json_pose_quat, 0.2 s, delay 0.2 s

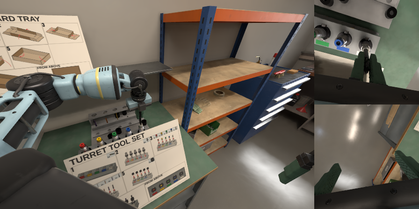R 319 -279 303, 0 1 -100, 17 99 1, 110. L 500 267 211, 7 10 -99, 77 -64 -1, 11. Base. Camera 116 30 603, 76 28 -58, 34 -94 0
{"right": {"position": [0.319, -0.279, 0.303], "rotation": [0.003, -0.085, -0.996, -0.005], "gripper": 0.110}, "left": {"position": [0.500, 0.267, 0.211], "rotation": [0.030, -0.904, -0.423, -0.051], "gripper": 0.011}, "base": [0.000, 0.000, 0.000]}

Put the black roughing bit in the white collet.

{"right": {"position": [0.319, -0.280, 0.303]}, "left": {"position": [0.501, 0.268, 0.198], "rotation": [0.032, -0.904, -0.422, -0.051], "gripper": 0.000}}
